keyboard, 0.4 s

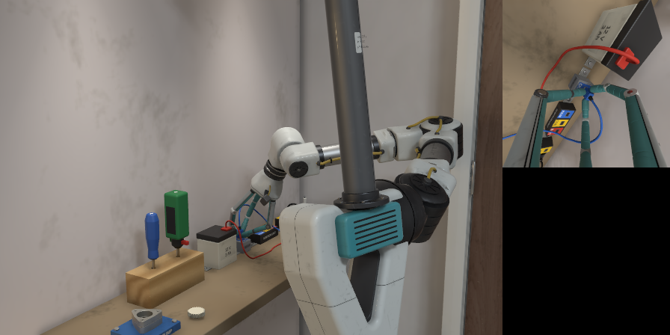R -35 539 1608, -42 86 28, -73 -51 46, 14, tips 0 -8 195, 14 7 198, -16 7 198. Base. Camera 590, 0 22 98, 100 2 0

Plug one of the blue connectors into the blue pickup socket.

> a4 r13 w3 k8 e1 l12 x1
